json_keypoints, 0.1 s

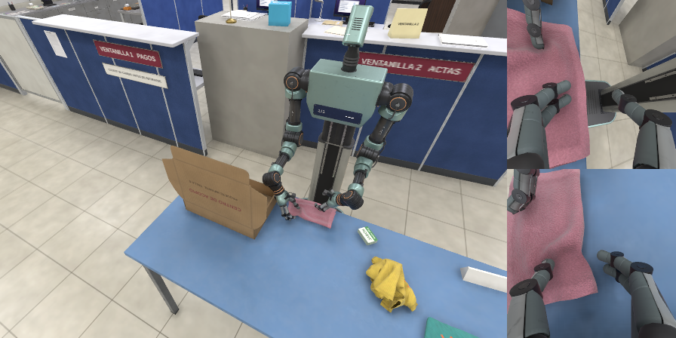R 443 -65 24, 7 58 -81, 100 -3 6, 69, tips 0 -65 148, 12 16 146, -12 25 146. L 303 42 50, -37 -62 -69, -92 13 37, 60, tips 0 39 145, 12 -38 146, -12 -38 147. Base. Camera 1291 158 1122, -66 -35 -67, -45 89 -2
{"right": {"points": [435.2, -134.5, 121.0, 399.1, -63.5, 20.9, 487.4, -66.5, 26.2], "thumb": [0.0, -65.2, 147.6], "index": [11.5, 16.0, 146.3], "middle": [-11.5, 24.8, 146.3]}, "left": {"points": [347.6, 117.1, 132.9, 266.6, 47.8, 64.8, 340.3, 37.2, 35.2], "thumb": [0.0, 39.3, 145.3], "index": [11.5, -37.7, 146.4], "middle": [-11.5, -38.1, 146.7]}, "base": [0.0, 0.0, 0.000]}

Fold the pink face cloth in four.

{"right": {"points": [433.6, -134.4, 118.2, 394.1, -63.6, 17.4, 490.5, -66.7, 23.9], "thumb": [0.0, -74.2, 145.1], "index": [11.5, 15.9, 146.3], "middle": [-11.5, 24.3, 145.8]}, "left": {"points": [347.8, 117.0, 132.9, 267.1, 47.7, 64.6, 340.3, 37.1, 35.2], "thumb": [0.0, 39.6, 145.5], "index": [11.5, -37.5, 146.5], "middle": [-11.5, -37.1, 146.7]}, "base": [-0.1, 0.1, 0.000]}
